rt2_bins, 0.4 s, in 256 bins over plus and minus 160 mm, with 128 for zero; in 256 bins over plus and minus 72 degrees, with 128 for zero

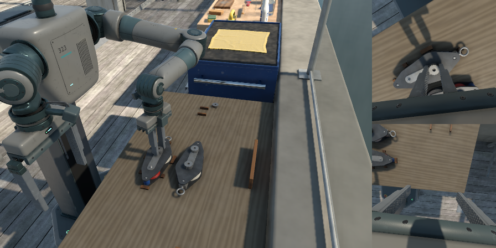R 410 -470 263, 0 0 -100, 0 -100 0, 128. L 465 -97 51, 0 0 -100, 27 96 0, 28. Base. Camera 834 -784 739, -28 75 -60, 95 32 -4

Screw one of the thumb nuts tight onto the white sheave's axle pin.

0 128 128 128 128 128 128 0 128 128 128 128 128 44 255 128 128 128
